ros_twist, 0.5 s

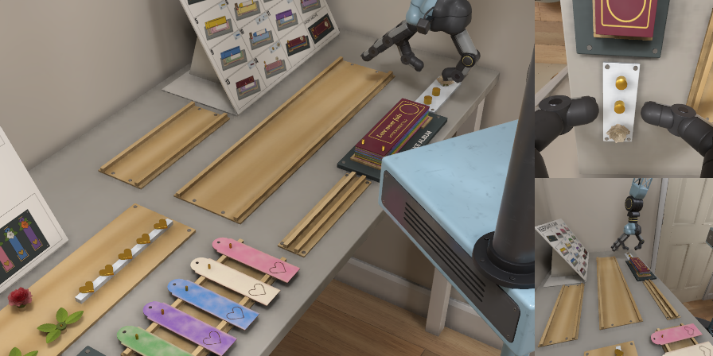R 589 -142 72, 2 2 -100, 84 54 3, 39, tips 0 -36 160, 30 125 157, 0 26 160, -30 125 156. Camera -551 719 853, 73 -33 -60, -41 -91 -1

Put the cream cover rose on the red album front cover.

twist: {linear: {x: 0.046, y: -0.072, z: 0.000}, angular: {x: 0.01, y: -0.01, z: 0.00}}
gripper: {position: 0.034}
thumb: {thumb_x: 0.000, thumb_y: 0.007, thumb_z: 0.000}
index: {index_x: 0.000, index_y: 0.000, index_z: 0.000}
middle: {middle_x: 0.000, middle_y: 0.000, middle_z: 0.000}
ring: {ring_x: 0.000, ring_y: 0.000, ring_z: 0.000}
